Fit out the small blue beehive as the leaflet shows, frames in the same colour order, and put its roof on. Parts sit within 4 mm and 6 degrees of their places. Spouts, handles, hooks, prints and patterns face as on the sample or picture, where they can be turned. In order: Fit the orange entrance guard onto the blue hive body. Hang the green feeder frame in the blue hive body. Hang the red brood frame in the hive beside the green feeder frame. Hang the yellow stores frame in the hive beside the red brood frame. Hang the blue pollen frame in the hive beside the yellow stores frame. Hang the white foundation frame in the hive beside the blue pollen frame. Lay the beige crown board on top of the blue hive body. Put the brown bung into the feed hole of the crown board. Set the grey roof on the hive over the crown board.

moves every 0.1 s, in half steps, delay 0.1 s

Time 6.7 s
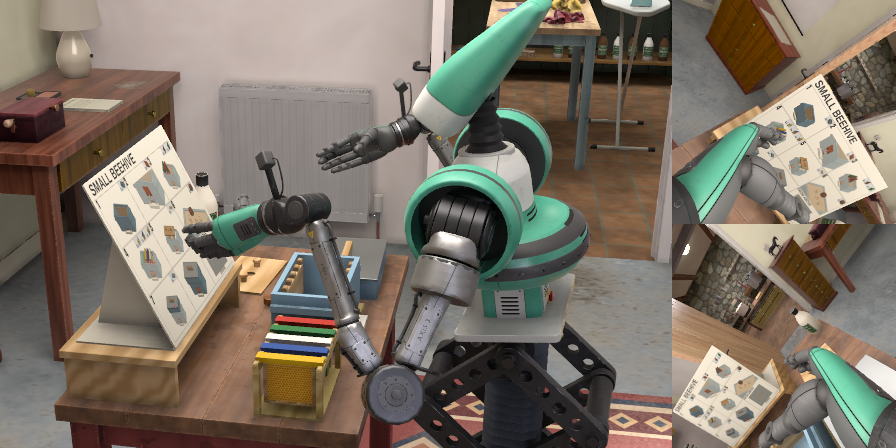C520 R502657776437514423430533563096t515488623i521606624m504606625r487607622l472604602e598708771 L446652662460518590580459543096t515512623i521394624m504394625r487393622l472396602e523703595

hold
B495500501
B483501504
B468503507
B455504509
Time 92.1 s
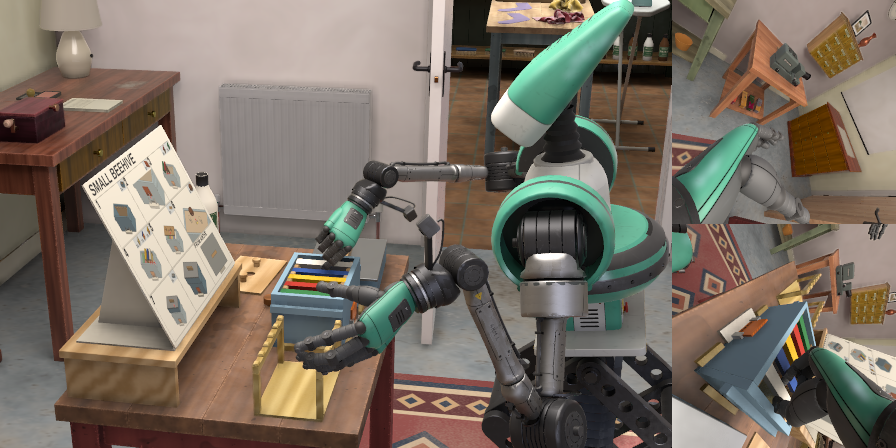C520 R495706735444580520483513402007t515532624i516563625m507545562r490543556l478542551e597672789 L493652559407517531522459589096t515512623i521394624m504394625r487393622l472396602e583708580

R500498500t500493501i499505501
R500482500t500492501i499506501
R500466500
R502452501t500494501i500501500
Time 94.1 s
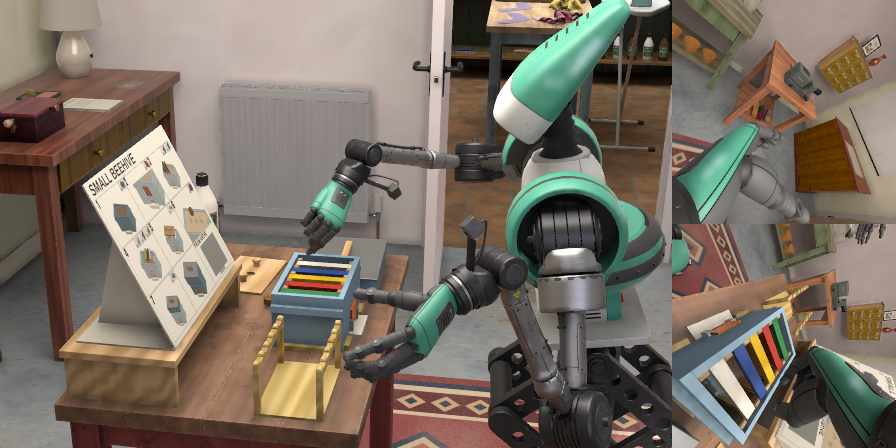C520 R487693726441580512498513401013t515527625i515567626m506543573r490541566l479539560e577668795 L510652552403517517509459591096t515512623i521394624m504394625r487393622l472396602e597708586

B507467575
B508466576
B508466576
B507466574
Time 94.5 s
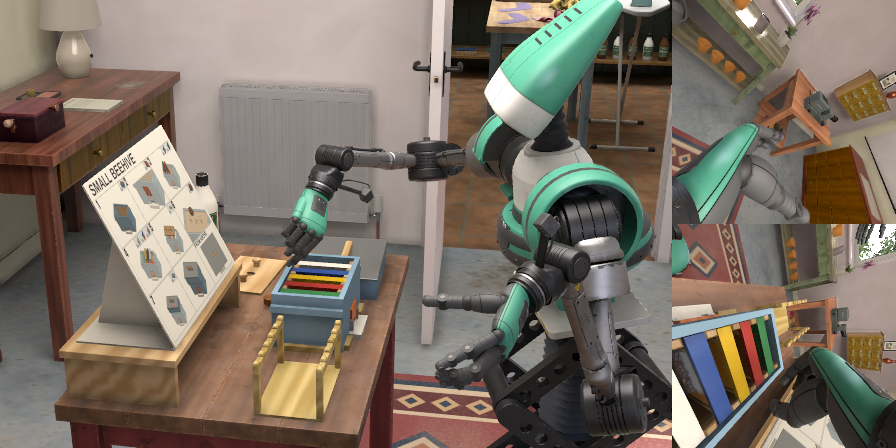C520 R477693711440580498520513403013t515527625i515567626m506543574r490541566l479539560e549668798 L538652547402517495488459591096t515512623i521394624m504394625r487393622l472396602e615708599

B506469569
B506472562
B505476554
B504480545
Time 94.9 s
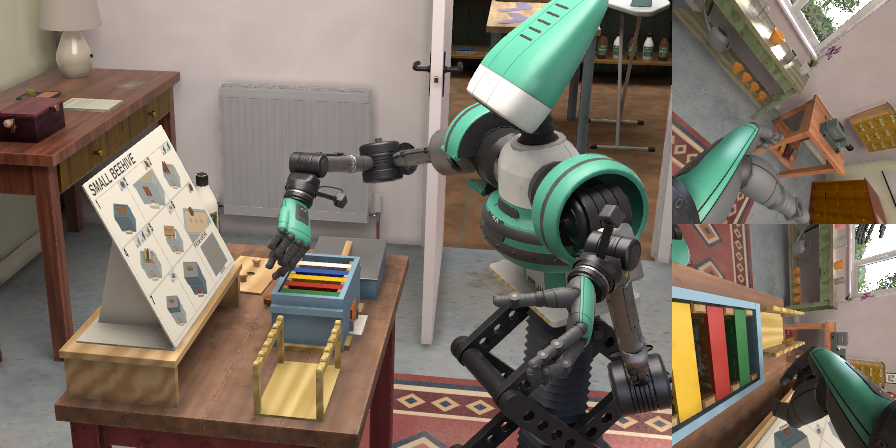C520 R471693696442580486540513409013t515527625i515567626m506543574r490541566l479539560e523668796 L565652548405517475470459586096t515512623i521394624m504394625r487393622l472396602e629708615

B503485533
B501491521
B500496509
hold
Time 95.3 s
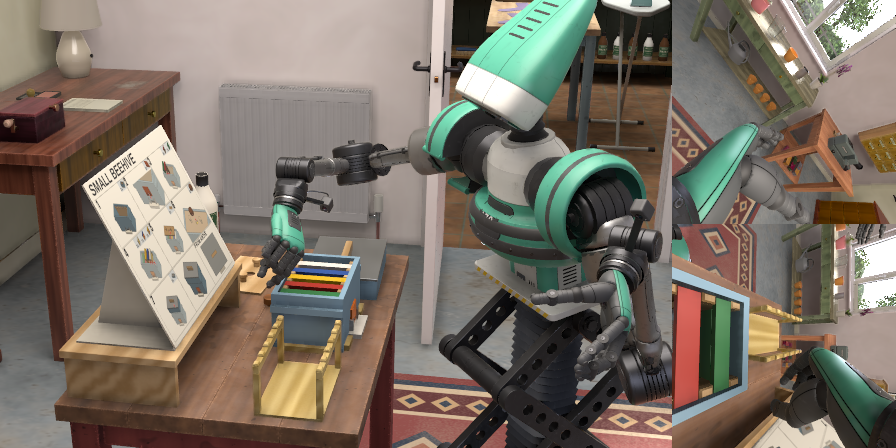C520 R468693687444580480549513414013t515527625i515567626m506543574r490541566l479539560e510668792 L578652550408517465460459582096t515512623i521394624m504394625r487393622l472396602e635708623

hold
hold
hold
hold
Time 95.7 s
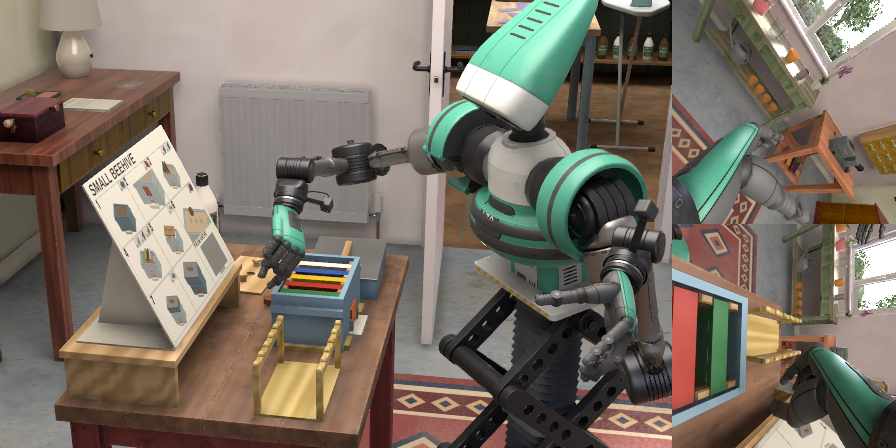C520 R469693687444580480549513414013t515527625i515567626m506543574r490541566l479539560e510668792 L579652550408517464460459582096t515512623i521394624m504394625r487393622l472396602e635708624

hold
hold
Rt500499500i500501500m500500501
Rt500491502i500511502m499501510
Rt500477502i504525502m498513534
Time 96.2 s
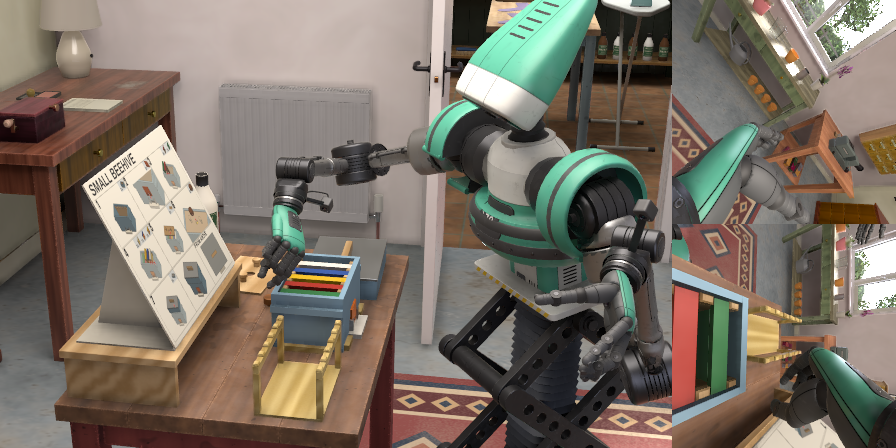C520 R469693687444580480549513414013t515527625i515567626m506543575r490541566l479539560e510668792 L579652550408517464460459582096t515512623i521394624m504394625r487393622l472396602e635708624

Rt500470500i507532499m498542547
Rt500470496i505527496m500555539
Ri506516496m502545517
Ri503507498m502527502
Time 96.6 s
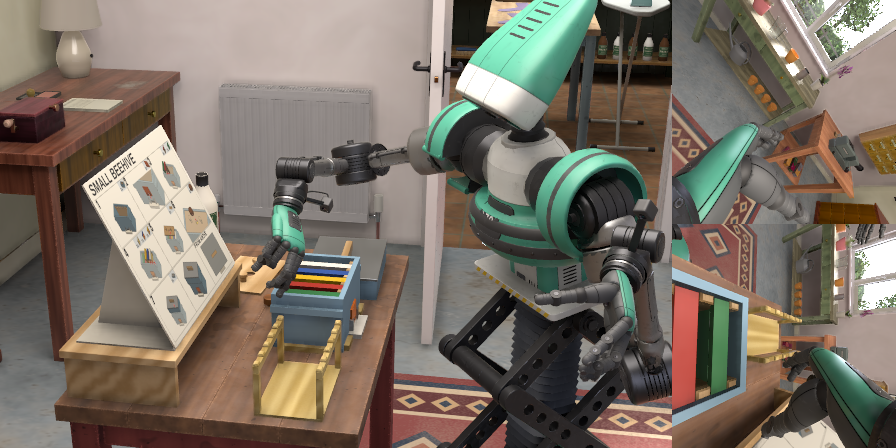C520 R469693687444580480549513414085t515494625i521602625m505588625r490541566l479539560e510668792 L579652550408517464460459582096t515512623i521394624m504394625r487393622l472396602e635708624

Rt500496499m501513499
Rm500507500
hold
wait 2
R499490513499502497500t500507502i500495501m500498500
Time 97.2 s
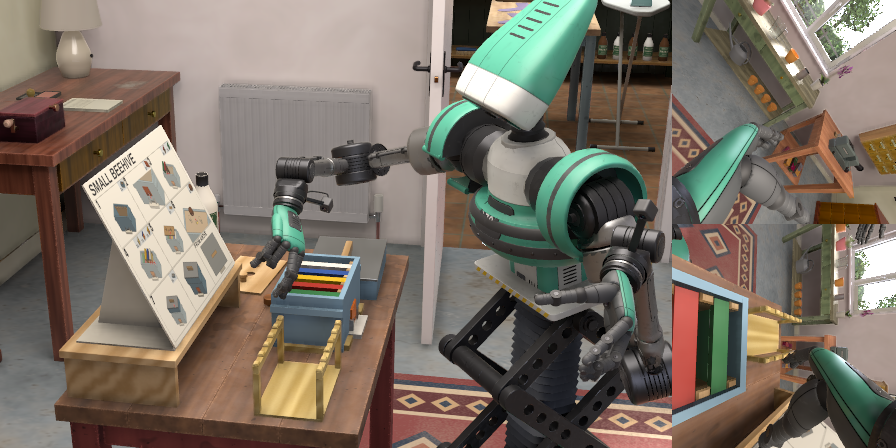C520 R469693687444580480549513414096t515488623i523606624m506607625r490541566l479539560e510668792 L579652550408517464460459582096t515512623i521394624m504394625r487393622l472396602e635708624

R495482530500506496500t500513502i500488502m500493500
R489490557501510491500t500516501i500484501m500488500
R489504581500514486500t500512500i500487500m500488500
R486514596498516484500t500509500i500490500m500488500
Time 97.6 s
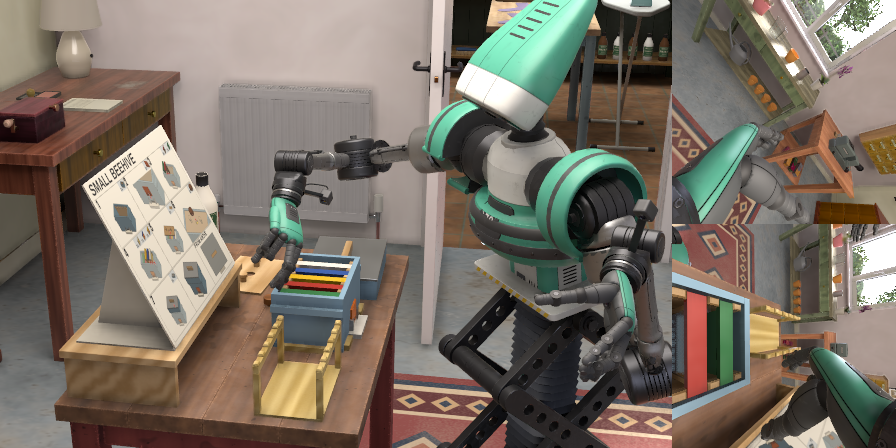C520 R467691694446582482546511412083t515499625i523594626m506600625r490541566l479539560e512666797 L579652550408517464460459582096t515512623i521394624m504394625r487393622l472396602e635708624

R484518602499518483500t500511500i500489500m500488500
R484518602500518481500t500514500i500488500m500488500
R483518601501518484500t500512500i500489500m500488500
R483520601501518484500t500510500i500488500m500488500
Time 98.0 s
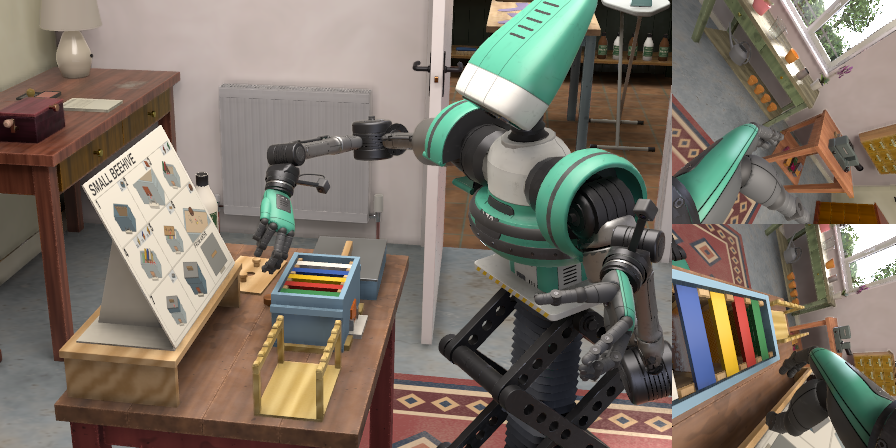C520 R464695715455589488536505407054t515513625i523580626m506584625r490541566l479539560e523657810 L579652550408517464460459582096t515512623i521394624m504394625r487393622l472396602e635708624

R484520602500518481500t500508500i500495500m500488500
R484518602500518481500t500502500i500495500m500495500
R483518603501518484500t500503500m500495500
R483520603501518484500t500502499i500497499m500499499
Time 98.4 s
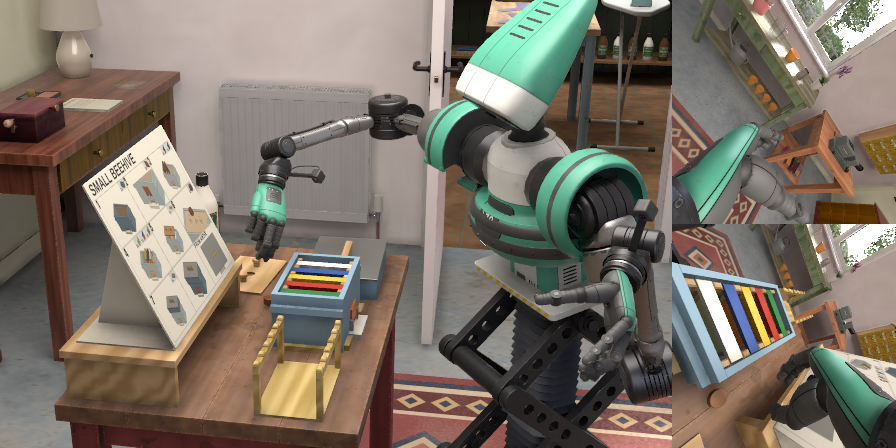C520 R461699737466594493523501403032t515523625i523570626m506571625r490541566l479539560e532646818 L579652550408517464460459582096t515512623i521394624m504394625r487393622l472396602e635708624

R484520602499518483500t501508498i500495499m500496499r500500498l500500498
R484520602500518481500t500502500i500499500m500499500r500499500l500499500
R484522602502518482500t500504500i500498500m500498500r500500499l500500499
R484524599501518484500t500497501i500502501m500500501r500500501l500500501
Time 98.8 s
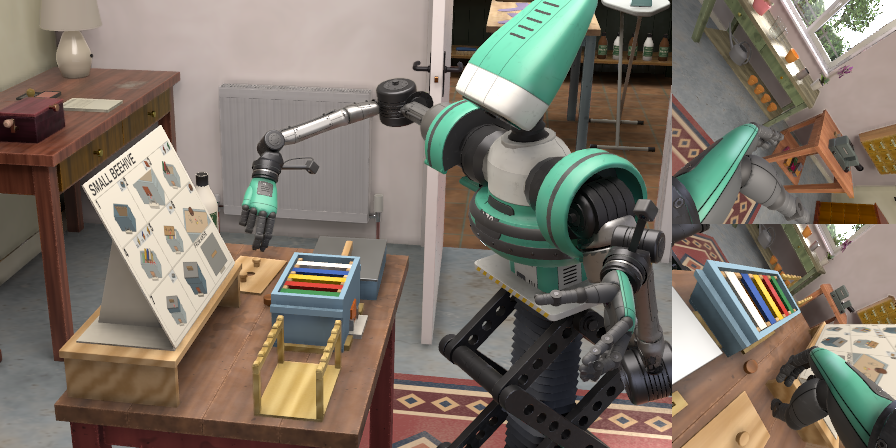C520 R458704760478597497510499400023t515528623i523566625m506568625r490540565l479539559e536639820 L579652550408517464460459582096t515512623i521394624m504394625r487393622l472396602e635708624

R484524595501516484500
R488530590501516484500
R487538582500514486500t500499500
R488546571500512488500
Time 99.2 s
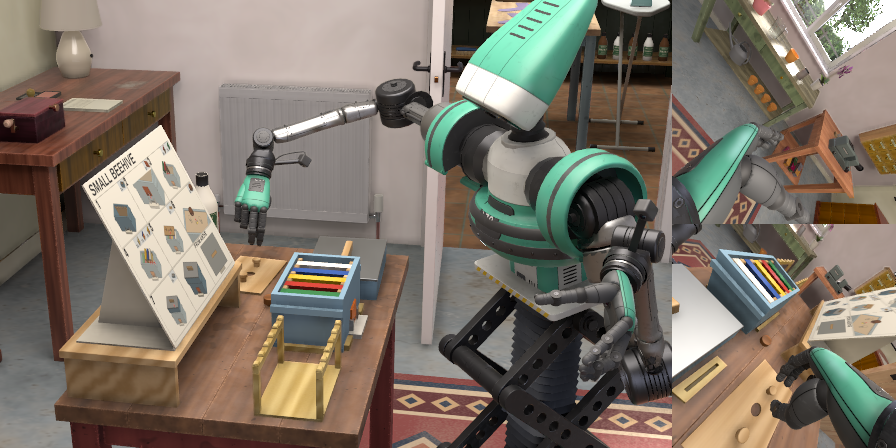C520 R455710781490599499497499400027t515526624i523567626m506568626r490540566l479539560e536640820 L579652550408517464460459582096t515512623i521394624m504394625r487393622l472396602e635708624

R491552554501510491500
R496548533502506494500
R499536513
R500520504
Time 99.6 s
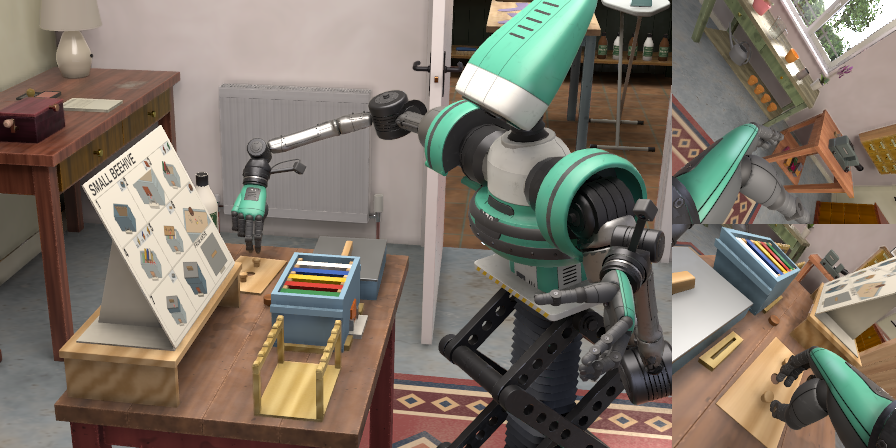C520 R453720793497600499490499401027t515526624i523568626m506568626r490540566l479539560e532647818 L579652550408517464460459582096t515512623i521394624m504394625r487393622l472396602e635708624

R499510502
hold
hold
hold
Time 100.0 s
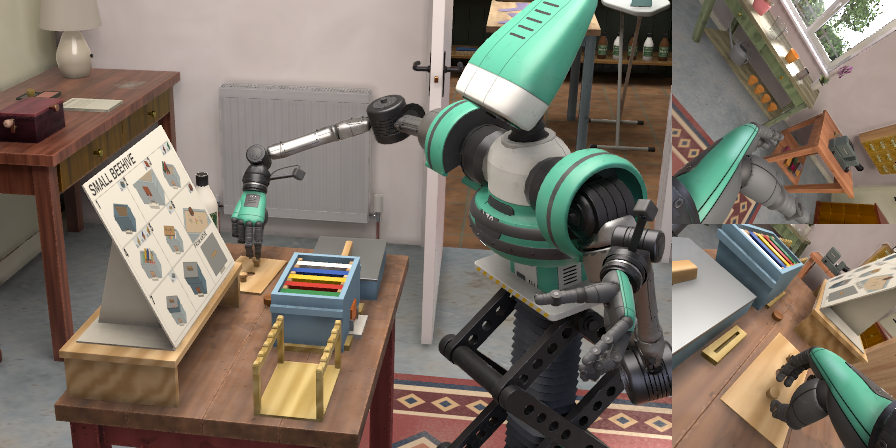C520 R453724793497600500490499401027t515526624i523568626m506568626r490540566l479539560e531649818 L579652550408517464460459582096t515512623i521394624m504394625r487393622l472396602e635708624

hold
hold
R501498498
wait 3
R501512498
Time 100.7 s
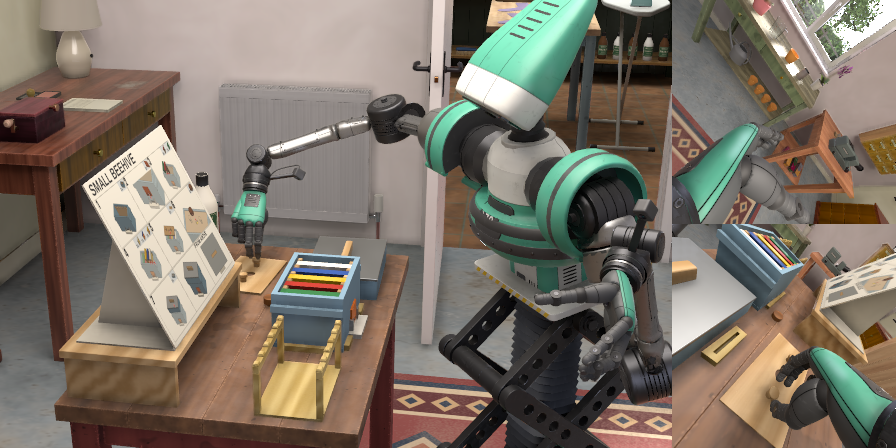C520 R453723793497600500490499401027t515526624i523568626m506568626r490540566l479539560e532648818 L579652550408517464460459582096t515512623i521394624m504394625r487393622l472396602e635708624

R499526497500502500500
R499532497
R501528498
R502516501
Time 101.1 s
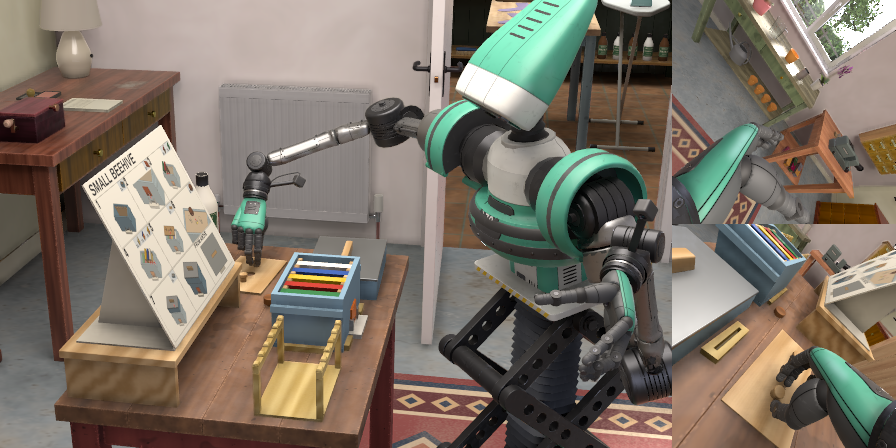C520 R453729792497600499489499401027t515526624i523568626m506568626r490540566l479539560e531650817 L579652550408517464460459582096t515512623i521394624m504394625r487393622l472396602e635708624

hold
R500500500
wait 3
Rt500505500i500493500m500494500
hold
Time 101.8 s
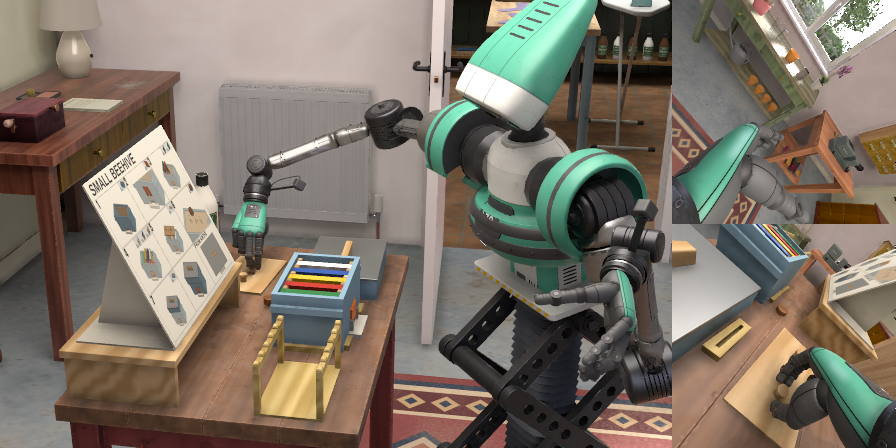C520 R453730793497600500489499401027t515526624i523568626m506568626r490540566l479539560e531651817 L579652550408517464460459582096t515512623i521394624m504394625r487393622l472396602e635708624

Rt500505500i500493499m500494499
Rt500504500i500493499m500494499
Rt500504500i500494500m500495500
Rt500499500i501500500m500496500
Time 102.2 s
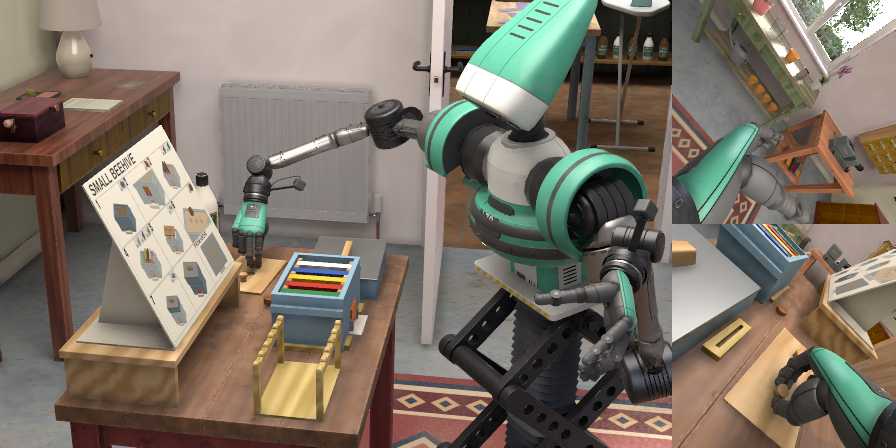C520 R453730793497600500489499401014t515531624i524560625m506561625r490540566l479539560e531651817 L579652550408517464460459582096t515512623i521394624m504394625r487393622l472396602e635708624

Rt500503499i500499499m500500499
Rt501509497i499497498m500498498r500500498l500500498
Rt501514496i499494498m500496498r500500497l501500497
Rt501510498i499496499m500496499
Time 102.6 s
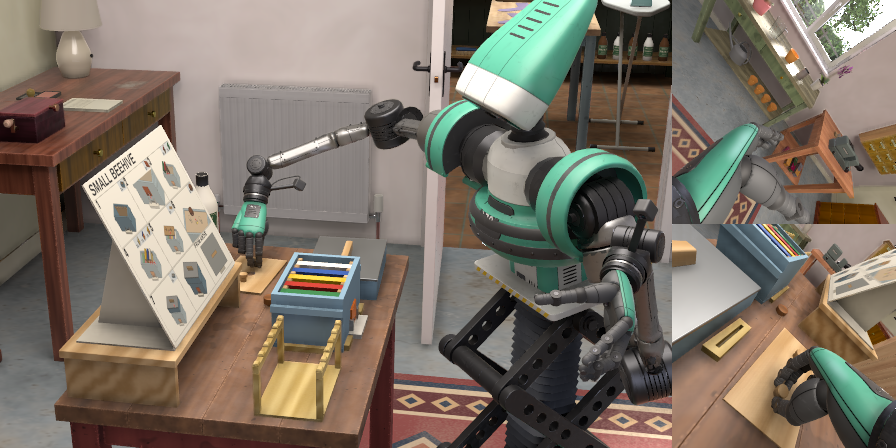C520 R453730793497600500489499401012t515532624i524558625m506559625r490540566l478539559e531651817 L579652550408517464460459582096t515512623i521394624m504394625r487393622l472396602e635708624

R500486500i499495499r500500497l501501497
R501462498m500496498r500500497
R501438498t500509497i499494498l500500498
R504424498r500500497l500500498
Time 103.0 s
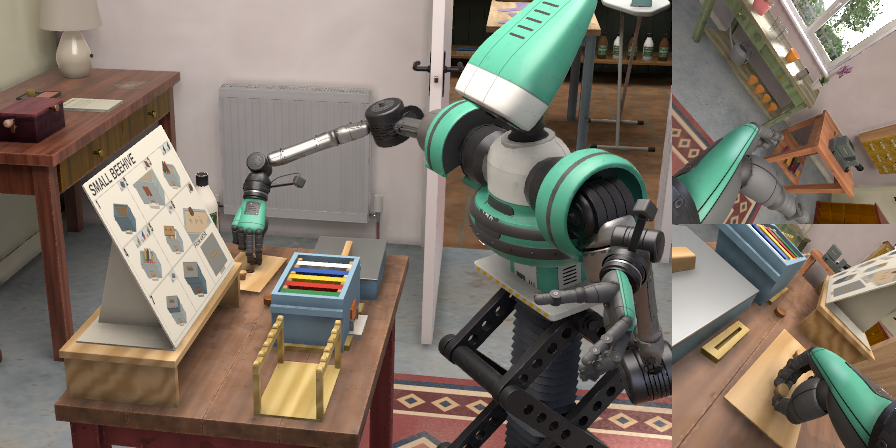C520 R453727793497600500489499401010t516533624i524558626m506559625r490540562l479540555e531650818 L579652550408517464460459582096t515512623i521394624m504394625r487393622l472396602e635708624

R503416495t501510497m500495498l500500498
R505412492t501511496i498494497r500501497l500501498
R509412487t502512496m499494497l500501498
R513412480t502513496i498492498m499493497r500501498
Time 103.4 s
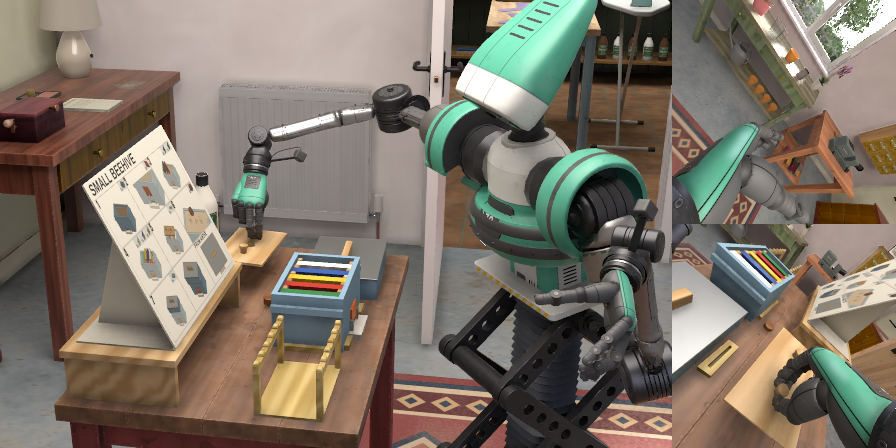C520 R454707791497600500489500401010t515534624i524558625m507559625r490541558l479541553e536639820 L579652550408517464460459582096t515512623i521394624m504394625r487393622l472396602e635708624

R517414473l500501498e519474507
R524418463498498499500r499501499e522476507
R531426448
R539440435498498499500
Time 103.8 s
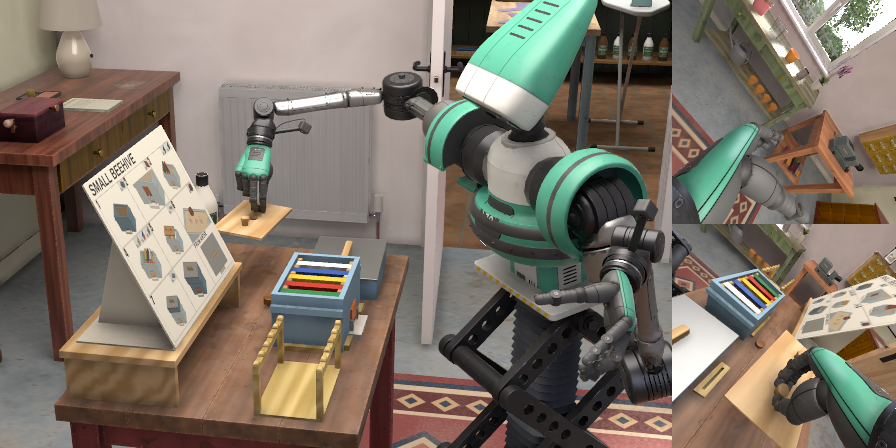C520 R457691786497600500490500401009t516534624i523558626m506558625r490541557l478542551e540634821 L579652550408517464460459582096t515512623i521394624m504394625r487393622l472396602e635708624

R547458423500496500500t501513496i499492497m500495498r500502499
R554478413
R557496408498496499500
R558506406497496501500
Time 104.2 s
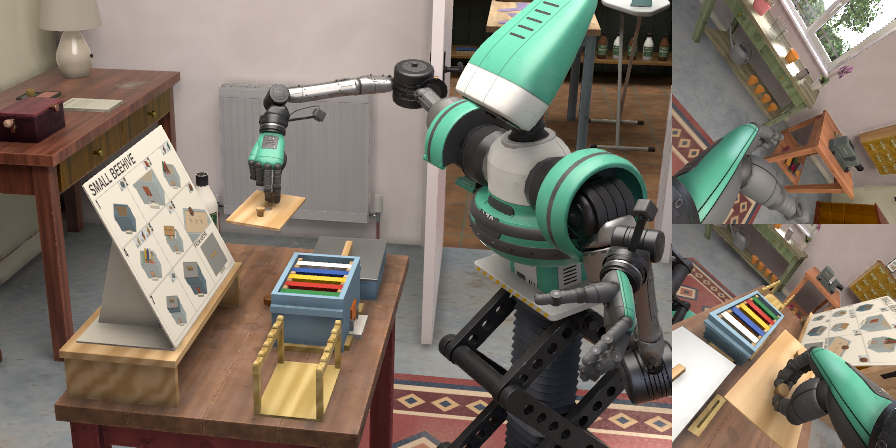C520 R467681770497600501492500400009t515533624i524557626m506558625r490543556l478542551e546628822 L579652550408517464460459582096t515512623i521394624m504394625r487393622l472396602e635708624

R558510406497496501500
R557510408498496499500e499490497
R553514410498496499500
R551520414
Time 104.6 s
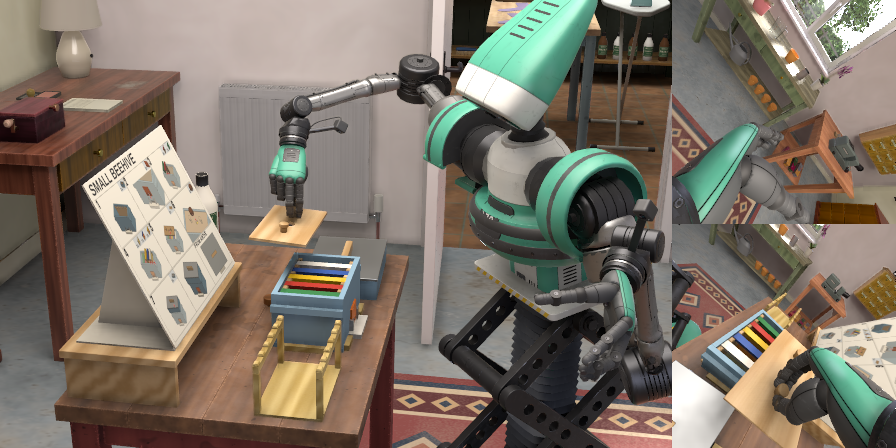C520 R480683750497600500495500400009t515534624i524557625m506558625r490543556l478542550e547625822 L579652550408517464460459582096t515512623i521394624m504394625r487393622l472396602e635708624

R546528420497498501500
R542538432497496501500
R531544448
R517540470
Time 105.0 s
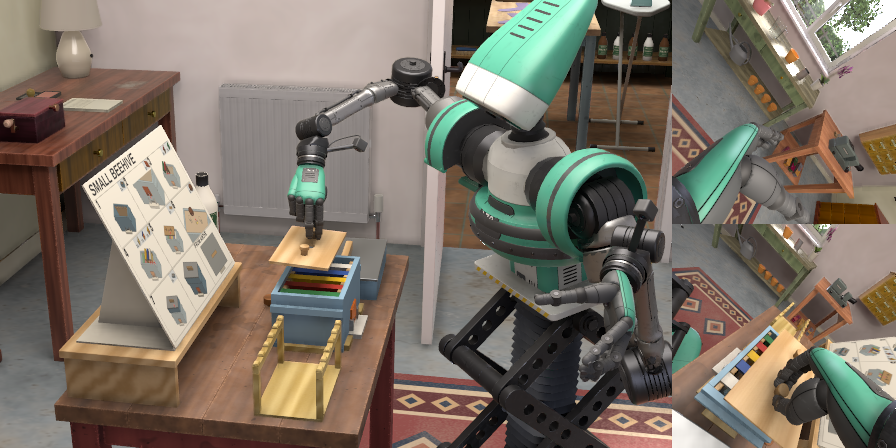C520 R491689733497600500497500400009t515534624i524557625m506558625r490543556l478542550e543628821 L579652550408517464460459582096t515512623i521394624m504394625r487393622l472396602e635708624

R508528488500500500500
R503514495
R501506498
hold
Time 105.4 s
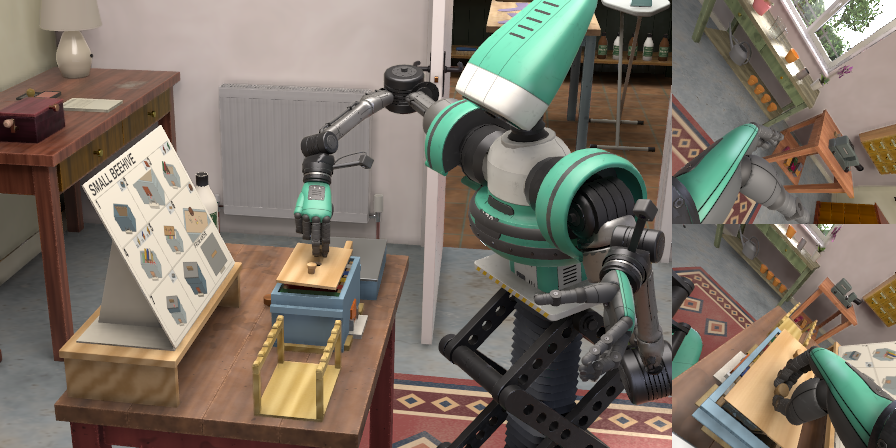C520 R493696729497600500497500400009t515534624i524557625m506558625r490543556l478542550e539631821 L579652550408517464460459582096t515512623i521394624m504394625r487393622l472396602e635708624

hold
hold
R501504503498500496500
R502508504497498493500
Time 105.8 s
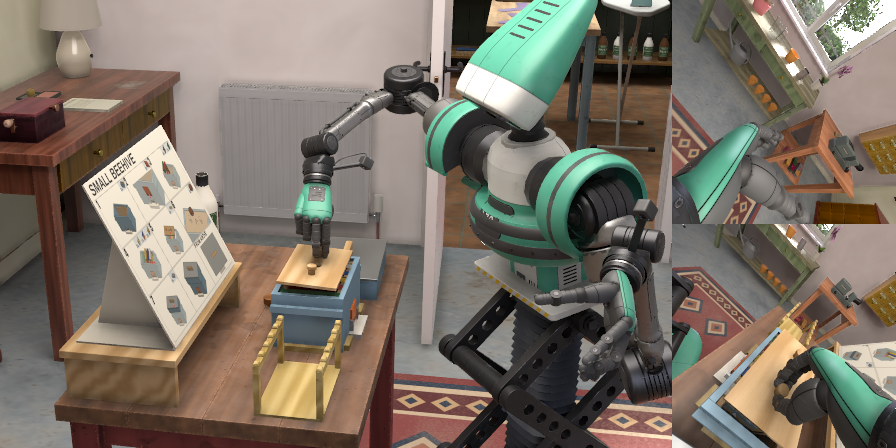C520 R493696729497600499497499400009t515534624i524557625m506558625r490543556l478542550e539631821 L579652550408517464460459582096t515512623i521394624m504394625r487393622l472396602e635708624

R502514504497498493500
R500516504498500496500
R501512503
R500504500
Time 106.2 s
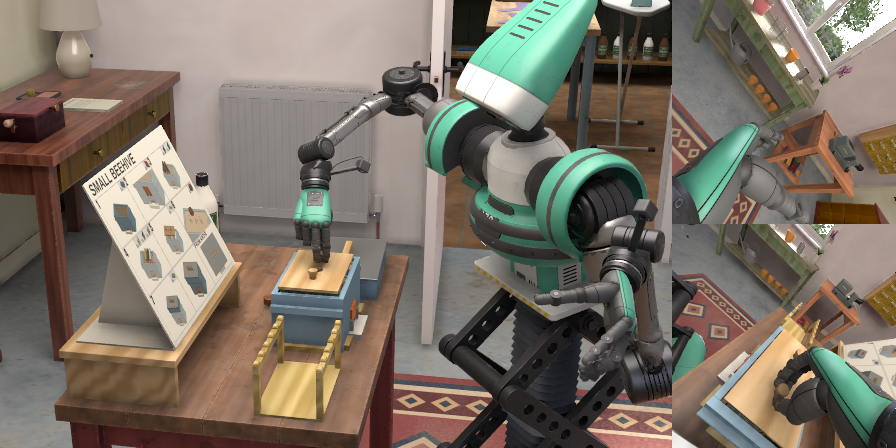C520 R494699729502600498498498400009t515534624i524557625m506558625r490543556l478542550e539632821 L579652550408517464460459582096t515512623i521394624m504394625r487393622l472396602e635708624

hold
R500500500
hold
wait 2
R500502500499500497500
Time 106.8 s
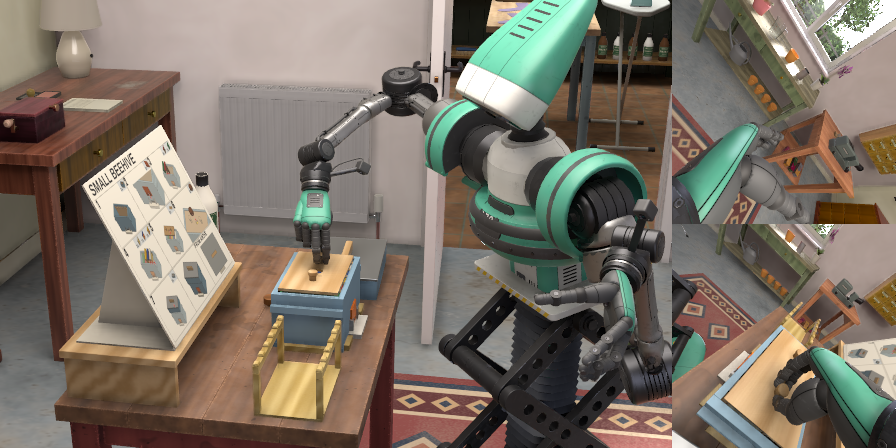C520 R494700729501600498498498400009t515534624i524557625m506558625r490543556l478542550e539633821 L579652550408517464460459582096t515512623i521394624m504394625r487393622l472396602e635708624

R500508500
R500510500
R500510500
hold
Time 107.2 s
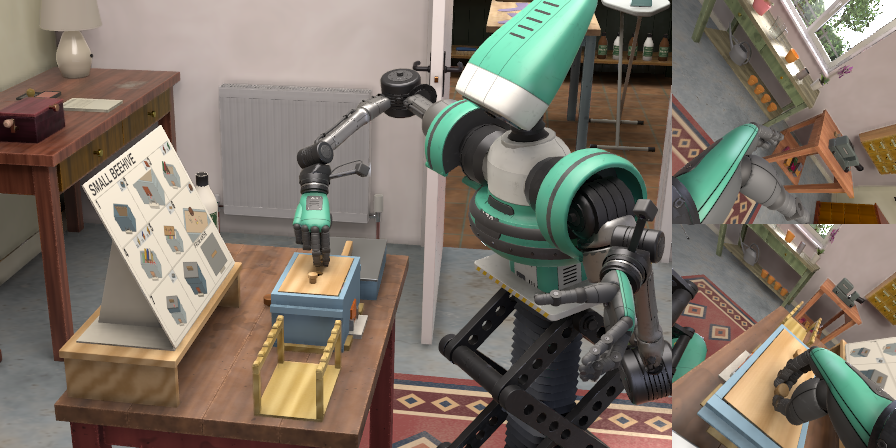C520 R494702729503600497498497400009t515534624i524557625m506558625r490543556l478542550e538633821 L579652550408517464460459582096t515512623i521394624m504394625r487393622l472396602e635708624

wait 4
Rt502512497i498492497m500494497
R502502501
hold
hold
hold
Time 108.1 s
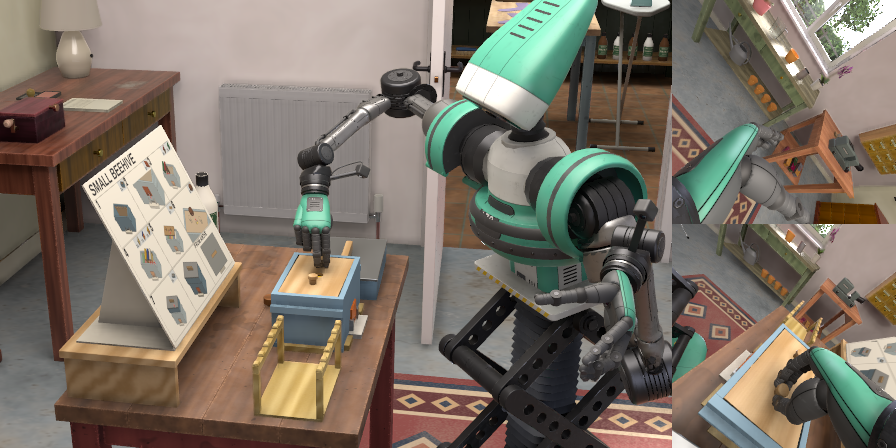C520 R494702729503600498498498400010t515533624i524558626m506559625r490543556l478542550e538633820 L579652550408517464460459582096t515512623i521394624m504394625r487393622l472396602e635708624

Rt501506498i499495498m500497498
Rt499500500i500499500m500499500
Rt500499500i500501500m500501500
Rt500498500i500502500m500502500
Rt500498500i500502500m500502500
Rt500497500i500503500m500503500
Rt500490501i500511500m500510500r500498504l500499503
Rt500482500i500518499m500516499r500499503
Rt500479500i500518499m500514500r500498507l501498506
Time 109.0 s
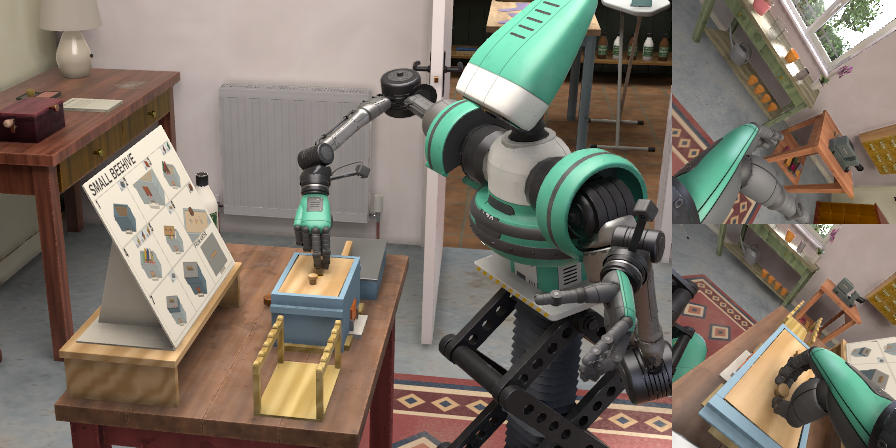C520 R494702729503600497498497400021t515529624i524565625m506566625r490542558l478541552e538633821 L579652550408517464460459582096t515512623i521394624m504394625r487393622l472396602e635708624

Rt500481500i500508500m500507501r500499504l500499503
Rt500487500i500501501m500501501r500500504
Rr500500502l500500502
R500494500t500503500i500501500r500499504l501499504
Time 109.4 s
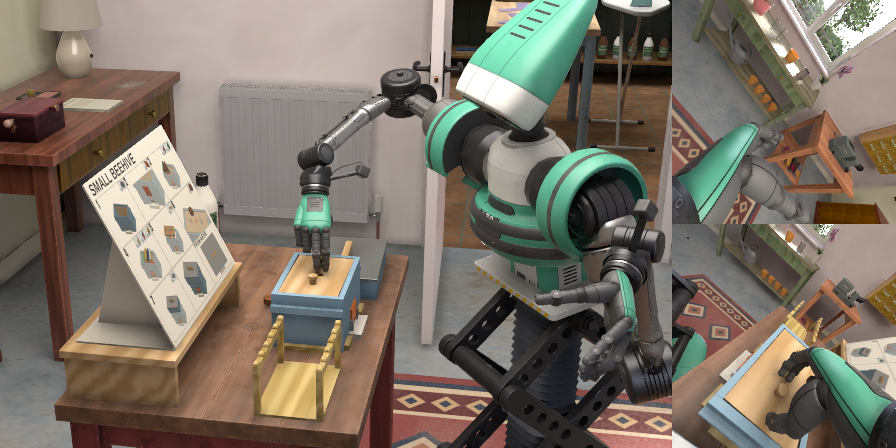C520 R494702729503600497498497400053t515508624i524577626m506576625r490541563l478540556e538633820 L579652550408517464460459582096t515512623i521394624m504394625r487393622l472396602e635708624

R500476500t500513500i500499499m500497499r500499502l501499503
R499460502t500518499i499496499m500495499r500500499l501500499
R495454504t501519498i499493499m500494498r500500497
R478458512500498500500t500499501i500500501m500502501r500500501l500500501
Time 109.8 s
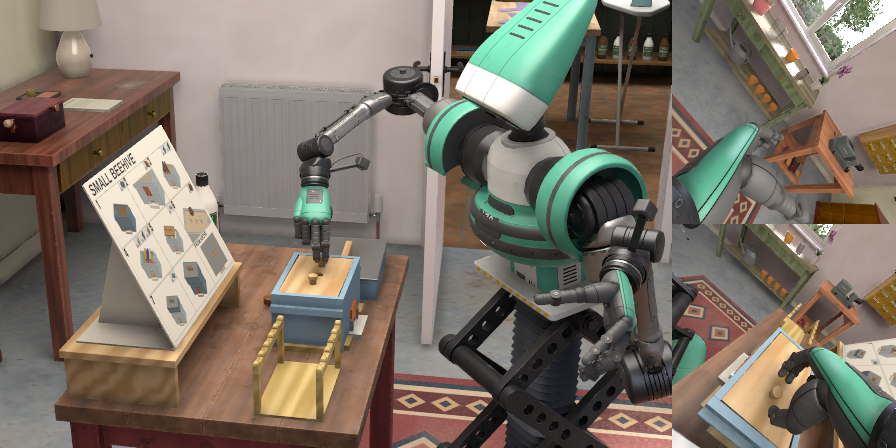C520 R494696730503600497498497400037t515521624i523575625m506572625r490541564l479539558e539632821 L579652550408517464460459582096t515512623i521394624m504394625r487393622l472396602e635708624

R452466524501498503500r500500502l500500502
R433480533502498504500m500505501r500500502
R423498538503498507500i500501500r500500501
R424518537503498507500
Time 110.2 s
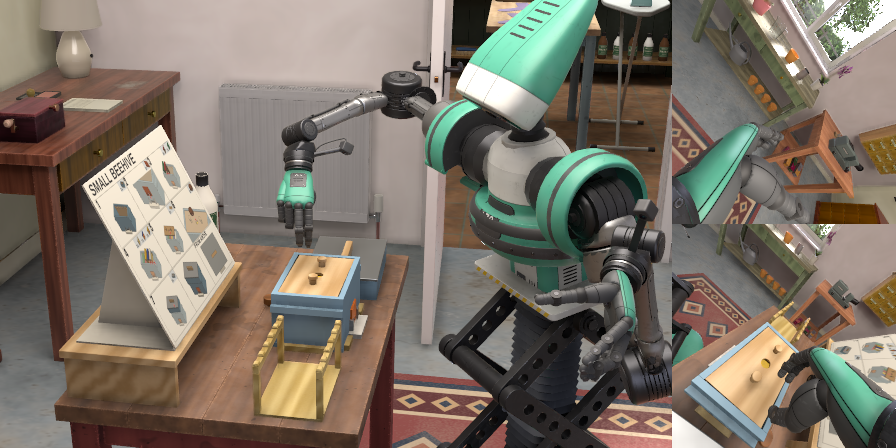C520 R482690735500600498499498400042t515518625i524576626m506575625r490541566l479539559e538634820 L579652550408517464460459582096t515512623i521394624m504394625r487393622l472396602e635708624

R434540532501498506500
R450558525
R464568519502498504500
R475572513
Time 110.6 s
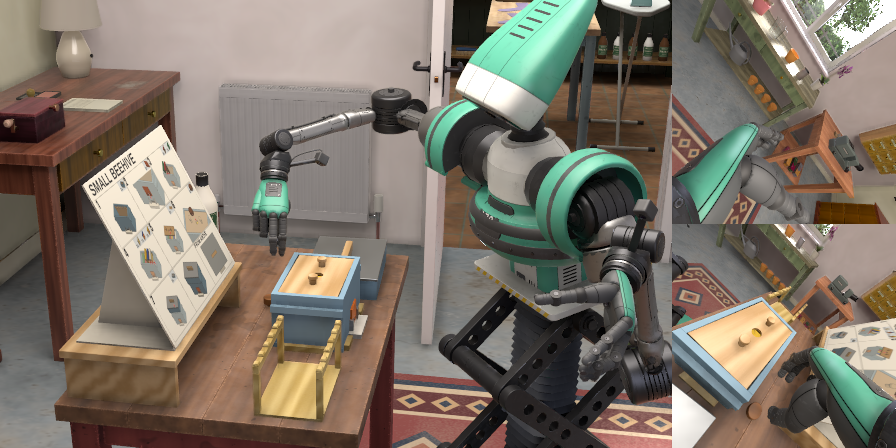C520 R469700741497600499501499400043t515518625i523576626m506576625r490540566l479539559e533644819 L579652550408517464460459582096t515512623i521394624m504394625r487393622l472396602e635708624

R483570508
R490570505
R493568503501500503500
R496560502
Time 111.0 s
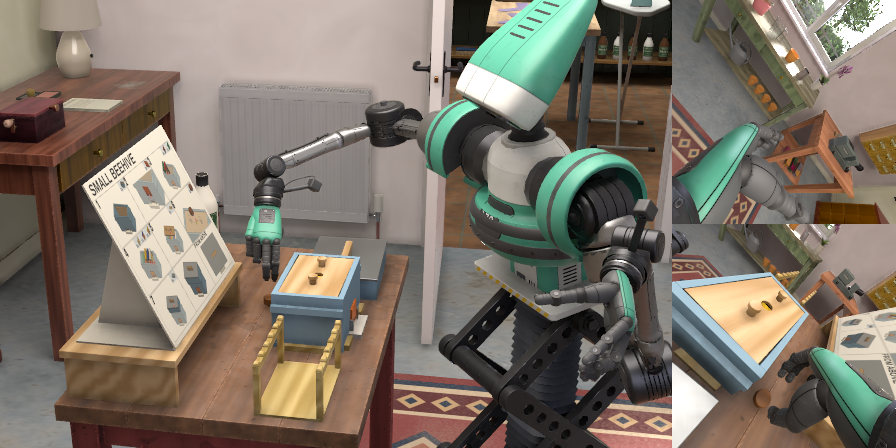C520 R466716743496600499501499400043t515518625i523576626m506576625r490540566l479539559e530651817 L579652550408517464460459582096t515512623i521394624m504394625r487393622l472396602e635708624

R499546502
R500528500
R500512500
R500504500
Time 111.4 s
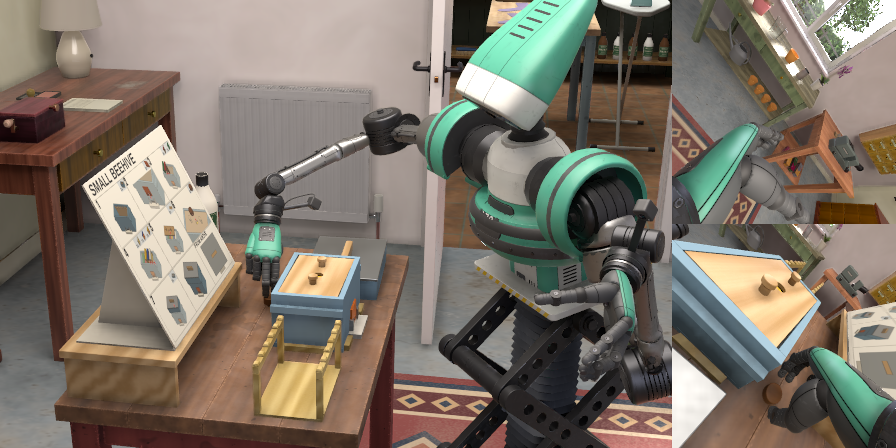C520 R465725743495600499501499400043t515518625i523576626m506576625r490540566l479539559e529655816 L579652550408517464460459582096t515512623i521394624m504394625r487393622l472396602e635708624

hold
hold
hold
R500510500
R501520498
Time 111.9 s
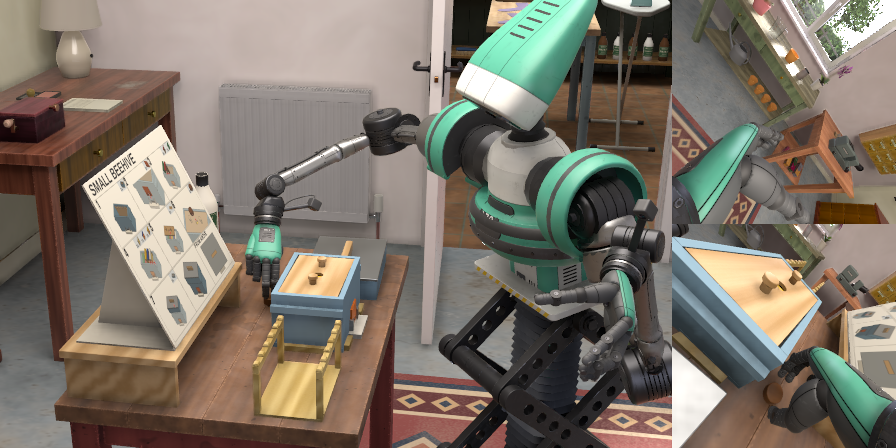C520 R465726743495600499501499400043t515518625i523576626m506576625r490540566l479539559e529656815 L579652550408517464460459582096t515512623i521394624m504394625r487393622l472396602e635708624

R501524498
R500520500
R500512500
hold
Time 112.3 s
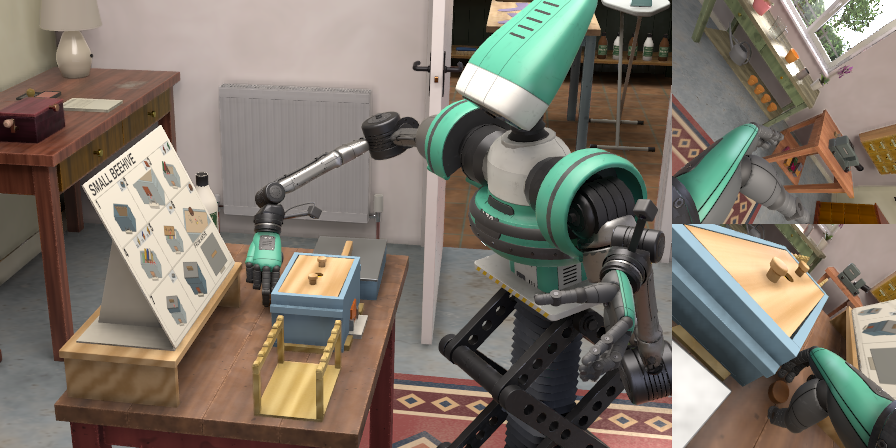C520 R465730743495600499501499400043t515518625i523576626m506576625r490540566l479539559e529658815 L579652550408517464460459582096t515512623i521394624m504394625r487393622l472396602e635708624

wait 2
Rt500507500i500494500m500495500
hold
Rt500507499i500494500m500495500
Rt500506499i500494500m500495500
